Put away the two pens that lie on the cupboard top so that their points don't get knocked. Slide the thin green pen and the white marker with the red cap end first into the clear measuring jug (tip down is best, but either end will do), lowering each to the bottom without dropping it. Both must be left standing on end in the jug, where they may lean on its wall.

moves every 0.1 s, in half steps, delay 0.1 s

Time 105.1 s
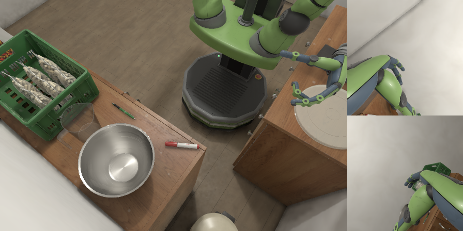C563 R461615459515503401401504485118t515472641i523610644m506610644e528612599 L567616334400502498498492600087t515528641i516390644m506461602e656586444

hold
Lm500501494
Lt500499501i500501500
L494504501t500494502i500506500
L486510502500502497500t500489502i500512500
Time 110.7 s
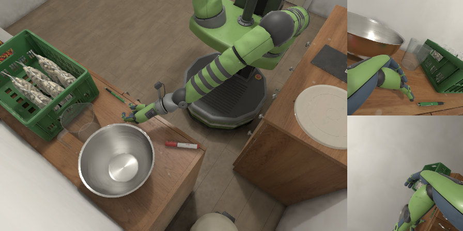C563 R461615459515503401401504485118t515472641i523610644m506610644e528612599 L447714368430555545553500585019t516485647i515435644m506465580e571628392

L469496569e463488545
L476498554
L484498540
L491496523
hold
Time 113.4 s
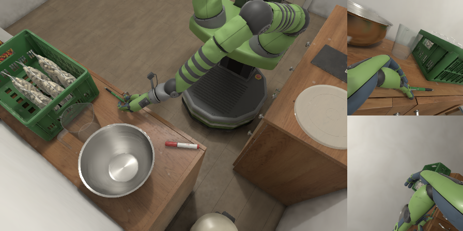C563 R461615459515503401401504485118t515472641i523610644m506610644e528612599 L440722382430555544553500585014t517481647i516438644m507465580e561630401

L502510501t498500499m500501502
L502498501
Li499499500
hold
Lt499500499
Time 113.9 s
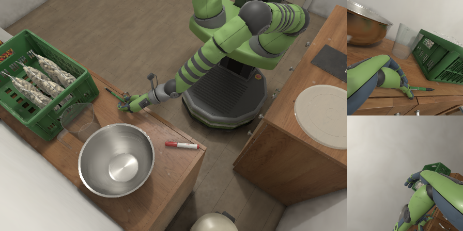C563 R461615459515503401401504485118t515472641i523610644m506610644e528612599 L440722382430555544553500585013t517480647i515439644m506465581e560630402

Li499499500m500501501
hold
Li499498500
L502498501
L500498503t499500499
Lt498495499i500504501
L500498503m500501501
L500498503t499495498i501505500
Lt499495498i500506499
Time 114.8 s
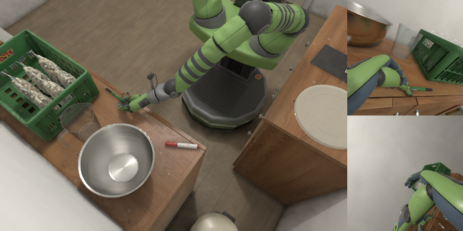C563 R461615459515503401401504485118t515472641i523610644m506610644e528612599 L440722382430555544553500585004t516472646i515441644m506466581e560630402

Lt499495498i500506500
Lt499500499i500501500
Lt498499499i500503498m500500498
Lm500500497
L506498499499498502500m500500496
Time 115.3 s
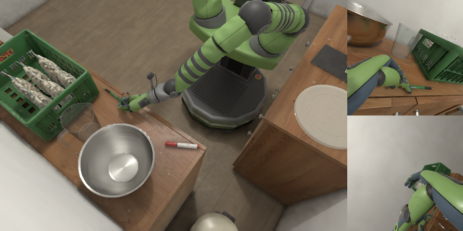C563 R461615459515503401401504485118t515472641i523610644m506610644e528612599 L440722382430555544553500585000t517466646i515443644m506466581e560630402

L513498495499496502500
L523498492500490500500t498500500m500500496
L531498490502484501500
L536498494502478501500
L536502498500474500500t498498500m501500496e471468580
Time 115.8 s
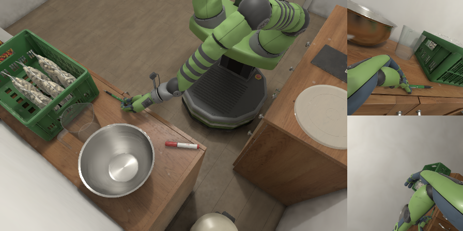C563 R461615459515503401401504485118t515472641i523610644m506610644e528612599 L444722381426555539546500589000t516467646i515443643m506465579e559627407

L532502500498470499500e446474626
L527510504500470497500e419494670
L522504503501472498500e406520706
L521506505500474497500e406552720
L517502507498474499500e415582724
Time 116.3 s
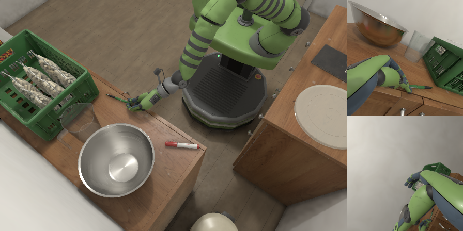C563 R461615460515503401401504485118t515472641i523610644m506610644e528612599 L448722380420554524528499596000t517468646i516444643m507466578e544626440

L515500510498472499500e429614726
L511498515498466499500e448630716
L509496521498462499500e472624688
L507496525500456500500e493608659
L506496526500454500500e507578625
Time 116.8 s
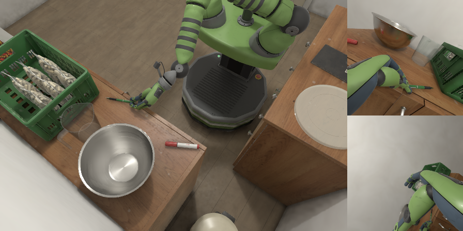C563 R461615459515503401401504485118t515472641i523610644m506610644e528612599 L450722382417555504505500600000t516467646i515443643m507466578e534648481

L505496528499452502500e516554599
L503498527499452502500e519532574
L500500527500454500500e518518557
L498500528500454500500
L496498527498454499500
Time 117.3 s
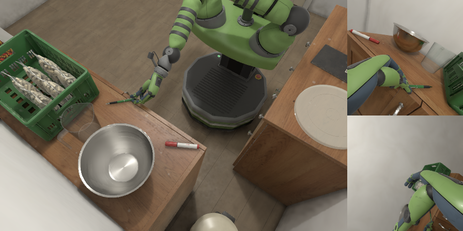C563 R461615460515503401401504485118t515472641i523610644m506610644e528612599 L451722386420555476471499596000t516467646i515443643m507466578e538656497

L493498527498454499500
L493498527500454500500e500484490
L492500526500454500500e494482474
L490498525500454500500e488484462
L489498522500456500500e483492454
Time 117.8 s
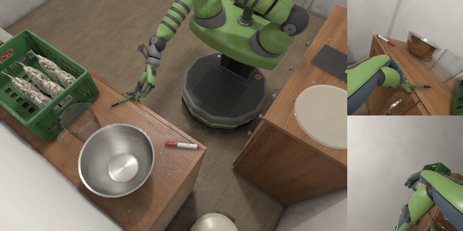C563 R461615460515503401401504485118t515472641i523610644m506610644e528612599 L449722390432555451441500581000t516467646i515443643m507466578e538653495

L489498519500460500500e483496451
L491498516500468500500e483500454
L494498513500476500500t499498500i500502500m500500496e486502461
L497498508500484500500
hold
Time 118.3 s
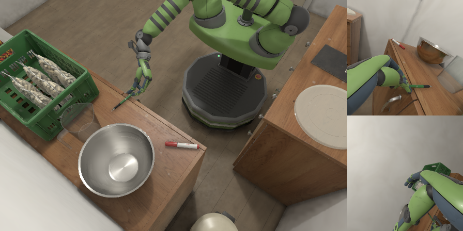C563 R461615460515503401401504485118t515472641i523610644m506610644e528612599 L448722393445555437425500566000t516467646i515443644m507466577e535653486

hold
hold
hold
hold
hold
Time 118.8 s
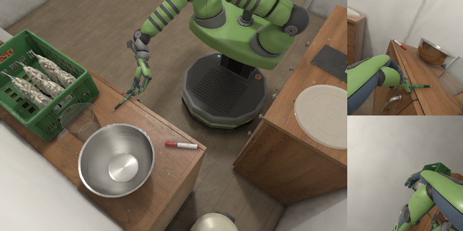C563 R461615460515503401401504485118t515472641i523610644m506610644e528612599 L448722393446555436424500565000t516467646i515443644m507466577e534653486

L501498498
hold
hold
Lt499499500i500501500m500500498
Lt500501500i500499500m500500499
Lm500500499
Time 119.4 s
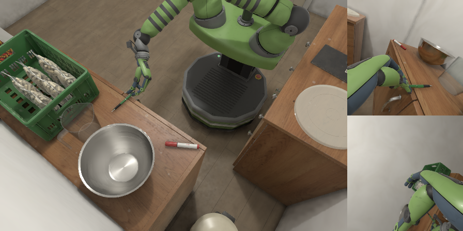C563 R461615460515503401401504485118t515472641i523610644m506610644e528612599 L448722393446555436424500565000t517467646i515444644m506466577e534653485

Lt500503500i500498500m500500499
Lt499510501i500494500m500500501
Lt498511500i500495500m500501502
Li500498500
Li500502500m500500501
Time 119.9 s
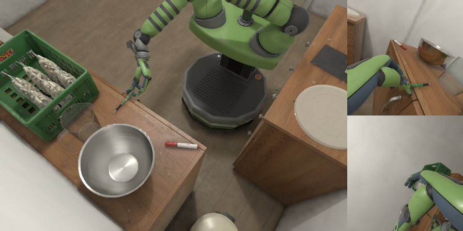C563 R461615460515503401401504485118t515472641i523610644m506610644e528612599 L448722393446555436424500565008t517475647i515438644m506467580e534653485

L503500500505500496500t498503500i500502500m500499501
L502500497511498491500e498474462
L502500494518496485500e496462433
L502498494522494483500t499502499m500499501e494460418
L503498495520494485500
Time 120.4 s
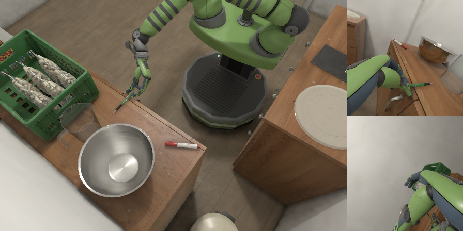C563 R461615460515503401401504485118t515472641i523610644m506610644e528612599 L448723393450562439423500564009t516477647i515440644m506467581e534648477

hold
hold
hold
hold
Lt499497498i500503500m500499501
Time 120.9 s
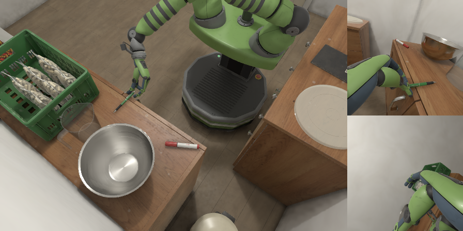C563 R461615460515503401401504485118t515472641i523610644m506610644e528612599 L448723392455569443421500562007t516475647i515440644m506467581e534646472

L500498500t499495498i500505500
Lt499495498i500505500
Lt499495498i500505500
Lt498499499i500503498m500501500
Lt498497499i501508496m500500497
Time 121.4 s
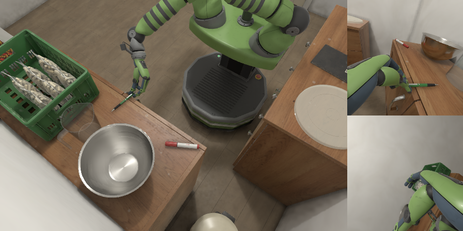C563 R461615459515503401401504485118t515472641i523610644m506610644e528612599 L448723392455569443421499562000t517464646i515442645m506466582e533646472

L503496500t498497500i501509496
L503492500t499495500i501510497m500500496e500494493
L501486498t499494500m501500496e502488484
L499474494e502482477
L496464492m500500496e504476466
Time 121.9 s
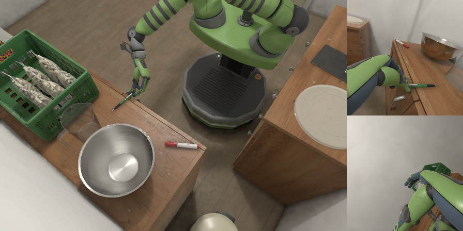C563 R461615459515503401401504485118t515472641i523610644m506610644e528612599 L448722392455569443421499562000t517465646i515444644m507466579e534644470

L493452485e504474459
L488446482
L488450482i501508497m500500496
L490460486
L496476492
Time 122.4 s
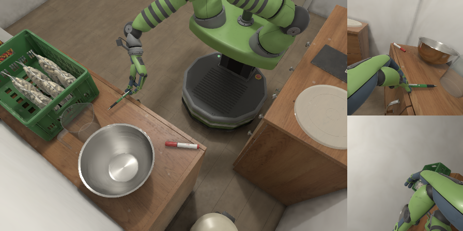C563 R461615459515503401401504485118t515472641i523610644m506610644e528612599 L446712389455569443421499562000t517465646i515444644m506466577e535640463

Lm501500496
hold
hold
L504494498497502498500
L503488495495506494500
L505478493493510490500
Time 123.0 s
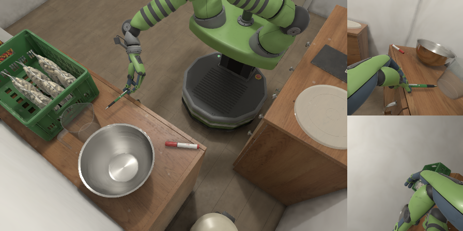C563 R461615459515503401401504485118t515472641i523610644m506610644e528612599 L445710388455568443422501562000t517465646i515443644m507466576e535639463

L504470491489514485500
L505462489484518481500
L504456488482522477500
L505450486480524473500
L506446485478526472500e514476522
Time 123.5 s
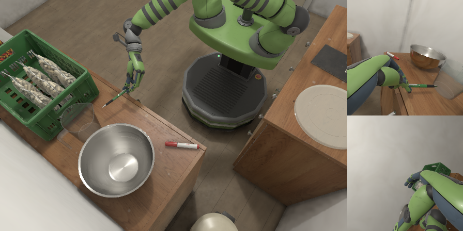C563 R461615459515503401401504485118t515472641i523610644m506610644e528612599 L446703386457569442431517570000t517465646i515443644m507466576e537636465

L507444483476528471500e517474524
L507442483476528471500e517474524
L507442483476528471500e519472521
L507444483476528471500e521472519
L507444483478528469500e521470519
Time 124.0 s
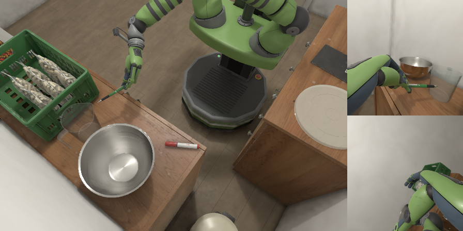C563 R461615459515503401401504485118t515472641i523610644m506610644e528612599 L447692382459568439453542577000t517465646i515443644m507466576e541630469

L507444483476528468500
L507442483476530468500
L507442483476530471500
L507444483476528471500
L507444483476528471500
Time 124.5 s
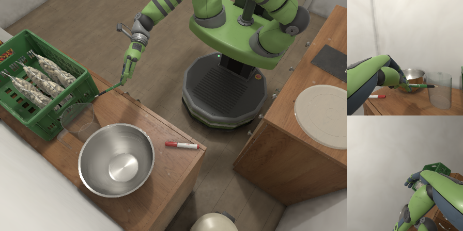C563 R461615459515503401401504485118t515472641i523610644m506610644e528611599 L448680378461566436481563576000t517465646i515443644m507466576e546623473

L508444481476528471500
L507444483478530469500
L507444483478530469500e522478513
L508444481476528471500
L507444483476528471500t500493499m500500496
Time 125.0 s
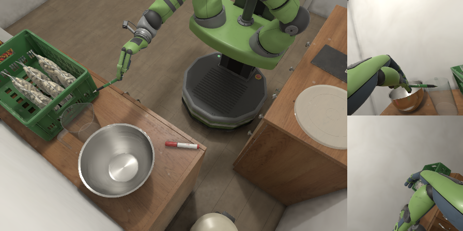C563 R461615459515503401401504485118t515472641i523610644m506610644e528612599 L449669374462564433512575565000t517465646i515443644m507466576e551618475

L505444482476528471500
L502448480478528469500
L499452477478530469500
L491460471478530469500m500500496
L481468467476530471500
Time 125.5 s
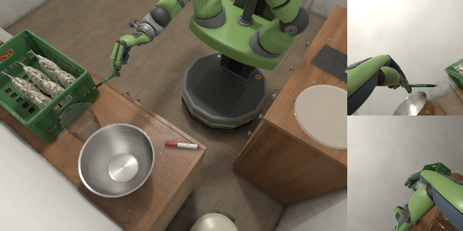C563 R461615460515503401401504485118t515472641i523610644m506610644e528612599 L449658370461560430541579546000t517465646i515443644m507466574e555613473

L472476460476528471500
L462484456476528471500m501500496
L455492453476530471500
L450496450478530469500
L446498448478530469500m500500496
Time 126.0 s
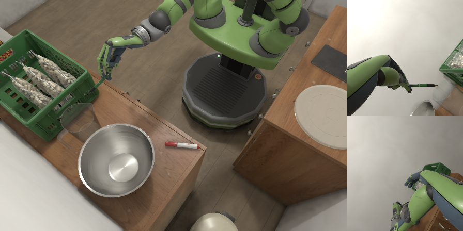C563 R461615460515503401401504485118t515472641i523610644m506610644e528612599 L441654361460557428565573521000t517465646i515443644m507466572e554612457

L446498448476530471500
L447498450478530472500
L450498453478528475500
L457498457482524477500
L465498463484520481500
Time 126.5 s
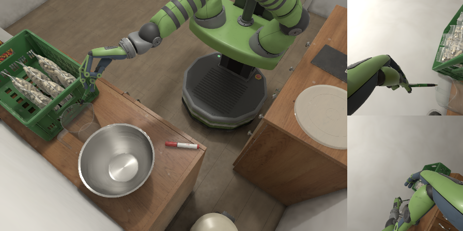C563 R461615459515503401401504485118t515472641i523610644m506610644e528612599 L429654351457554428581558496000t517465646i515443644m507466570e553616436

L474496472489516485500m500499497
L482496480493512490500
L491496489
hold
Lm501498498
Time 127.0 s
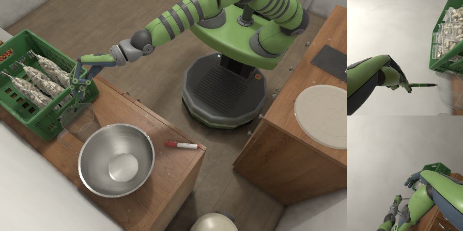C563 R461615459515503401401504485118t515472641i523610644m506610644e528612599 L424654346456553428586549484000t517465646i515443644m506466568e554620425

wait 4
L503496502
hold
hold
L500508500500502497500
L495522497500502493500
L487544491501504488500
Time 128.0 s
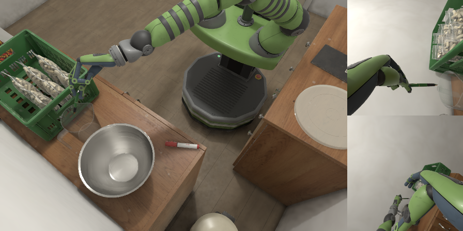C563 R461615459515503401401504485118t515472641i523610644m506610644e528612599 L424655346456554428586549484000t517464646i515443644m507465568e554621424

L479562488503504485500
L473578486504506483500
L469588485505506482500
L470592484505506482500
L471592482507504483500
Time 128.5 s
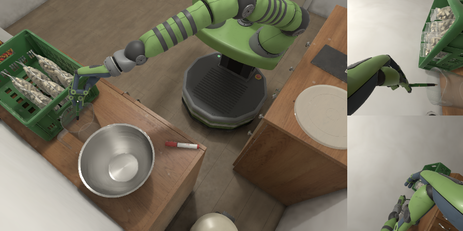C563 R461615459515503401401504485118t515472641i523610644m506610644e528612599 L418670343460561431590539482000t517464646i515443644m507465568e548634416

L476588485508502486500
L482580487505502489500
L489566492
L495552494502502497500
L498536499
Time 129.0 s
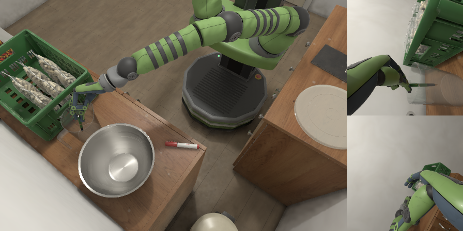C563 R461615459515503401401504485118t515472641i523610644m506610644e528612599 L414688340465567434593531482000t517464646i515443644m507465568e543650411

L500526500
L502516501
L503510500
L503504500
hold
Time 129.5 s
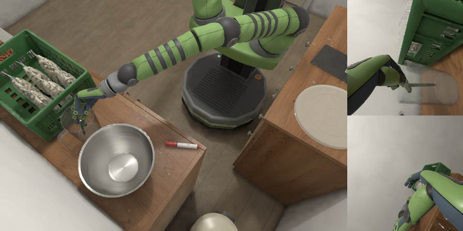C563 R461615459515503401401504485118t515472641i523610644m506610644e528612599 L413693340465567435593531481000t517464646i515443644m507465568e543653410

hold
hold
Lt499496500i501506498
Lt500499500i500502499m500500499
Lt500501500i500499500m500500499
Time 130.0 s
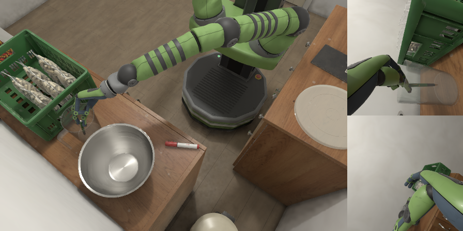C563 R461615459515503401401504485118t515472641i523610644m506610644e528612599 L413693340465567435593531481000t517465646i515443644m507465568e543653410

Lt500501500i500499500m500500499
Lt499502500i500499500m500500499
Lt499503500i500498499
Lt499509501i500495500m500500502
Lt498515501i500494500m500501506
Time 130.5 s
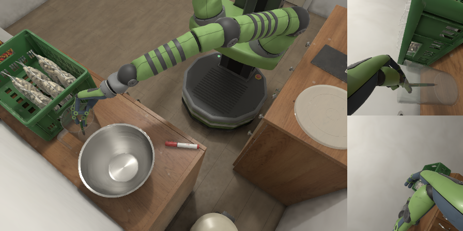C563 R461615459515503401401504485118t515472641i523610644m506610644e528612599 L413693340465567435593531481000t518467646i515439644m506466569e543653410

Lt498512500i500497500m500501505
Lt498506500i500501500
Lt498502500i500503500m501500503
Li500504500
hold
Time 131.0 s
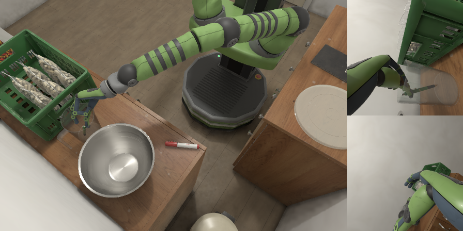C563 R461615459515503401401504485118t515472641i523610644m506610644e528612599 L413693340465567435593531481009t517477647i515438644m507468574e543653410

Lt498501499m500500504
hold
Lt499501499m500500504
Lm500500504
L503496502m500499504
L503490502m500499504
L503484502
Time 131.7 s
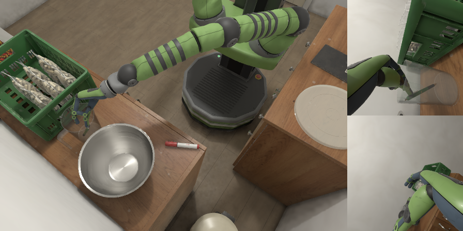C563 R461615459515503401401504485118t515472641i523610644m506610644e528612599 L413693340465567435593531481006t517475647i515440644m506468578e543652410

L504476501m500499504
L505466503500498500500
L507454505m499498503
L510444507502498501500t499504498
L513436509505496503500m500499502
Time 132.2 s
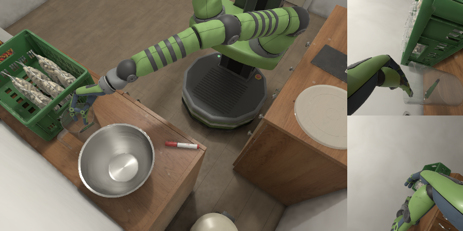C563 R461615459515503401401504485118t515472641i523610644m506610644e528612599 L414686341465567435593531482006t517474647i515439644m506467581e543649411

L518436513508494506500
L524438515513490509500
L530444516519486511500t498506499
L537450517524482515500
L545458517529478518500
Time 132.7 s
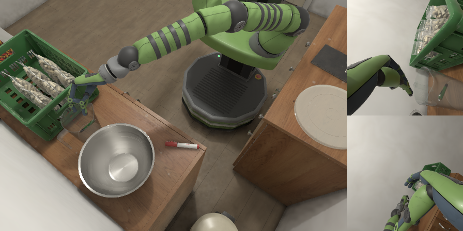C563 R461615459515503401401504485118t515472641i523610644m506610644e528612599 L418674344465572439592538493006t517474646i515439644m506467581e547636416

L547464516531476519500
L550468516533474519500
L554472514533474519500
L559478510535474520500
L567486506534474521500
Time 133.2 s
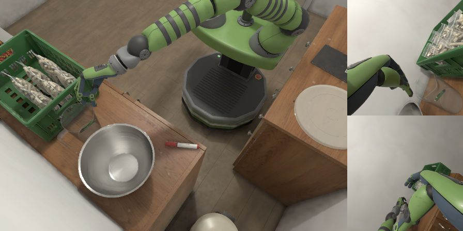C563 R461615459515503401401504485118t515472641i523610644m506610644e528612599 L429669348464580451585550519007t517474647i515439644m506467581e552622425

L576496497534474521500t499505499i500499500
L586508490534474521500
L594518481535474520500t499506499i500499500
L602528477535474520500
L606532475533474519500t499506499i500499500
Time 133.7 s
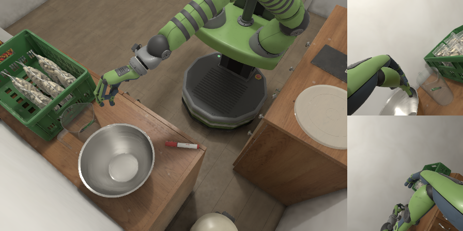C563 R461615459515503401401504485118t515472641i523610644m506610644e528612599 L446671347459584465570553547009t517476647i515438644m506467582e562610429

L608536471533474519500
L608538471535474520500t499506499i500498500
L611540471535474520500
L611540471535474520500t499506499i500498500
L611538471534474521500
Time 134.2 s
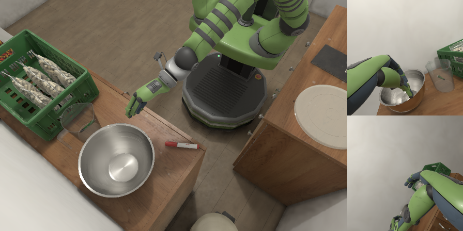C563 R461615459515503401401504485118t515472641i523610644m506610644e528612599 L468680341452585478551548572012t517478647i515436644m506467582e576602423

L610538472534476521500t499506499i500498500
L610540472535476520500
L610540472535476520500t499506499i500498500
L610540472533474519500t499506498
L610540472533474519500t499506498
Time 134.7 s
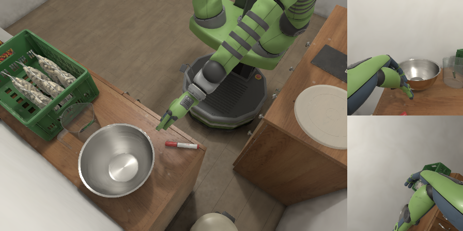C563 R461615459515503401401504485118t515472641i523610644m506610644e528612599 L490688336442581489530534589016t517481647i515433644m506467582e593599412

L610540472535474520500i500499500
L610540472534476521500t499507498i500498500
L606542475532476520500
L598544476531478519500t499508498i500498500
L584548478527480517500
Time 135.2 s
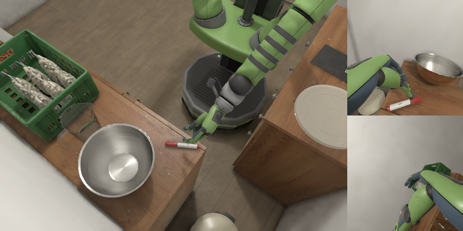C563 R461615459515503401401504485118t515472641i523610644m506610644e528612599 L512697331432573496509514599017t517481647i515431644m506467582e610599402

L567554481524482515500
L545560488519486511500
L524560490513490506500
L509556494508496503500
L500546497503498502500
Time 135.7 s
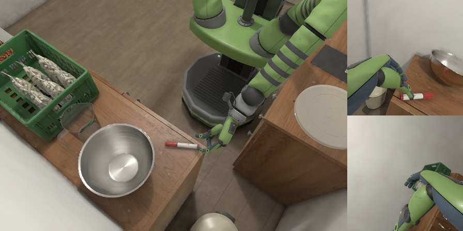C563 R461615459515503401401504485118t515472641i523610644m506610644e528612599 L521709328427568498499501600019t517482647i515430644m506467582e615605394

L496536499
L494524501
hold
hold
hold
